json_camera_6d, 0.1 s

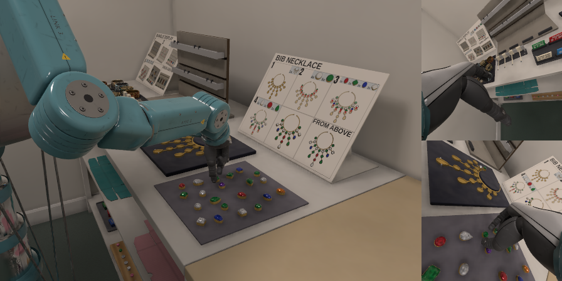R 16 83 823, 0 92 39, 34 -36 87, 14, tips 15 26 124, 15 67 125, 6 43 74. L -602 -273 1109, 0 92 39, -51 33 -80, 96, tips 15 12 123, 21 -106 124, 4 -106 125. Base. Camera 418, 0 -92 -39
{"right": {"position": [0.016, 0.083, 0.823], "rotation": [-0.940, -0.133, 0.315, 0.342, -0.361, 0.868], "gripper": 0.014, "thumb": [0.015, 0.026, 0.124], "index": [0.015, 0.067, 0.125], "middle": [0.006, 0.043, 0.074]}, "left": {"position": [-0.602, -0.273, 1.109], "rotation": [0.863, 0.198, -0.465, -0.506, 0.333, -0.796], "gripper": 0.096, "thumb": [0.015, 0.012, 0.123], "index": [0.021, -0.106, 0.124], "middle": [0.004, -0.106, 0.125]}, "base": [0.000, 0.000, 0.000]}

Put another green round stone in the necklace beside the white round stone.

{"right": {"position": [0.016, 0.090, 0.826], "rotation": [-0.940, -0.132, 0.315, 0.342, -0.363, 0.867], "gripper": 0.014, "thumb": [0.015, 0.026, 0.124], "index": [0.015, 0.067, 0.125], "middle": [0.006, 0.043, 0.074]}, "left": {"position": [-0.602, -0.273, 1.109], "rotation": [0.863, 0.198, -0.465, -0.506, 0.333, -0.796], "gripper": 0.096, "thumb": [0.015, 0.012, 0.123], "index": [0.021, -0.106, 0.124], "middle": [0.004, -0.106, 0.125]}, "base": [0.000, 0.000, 0.000]}
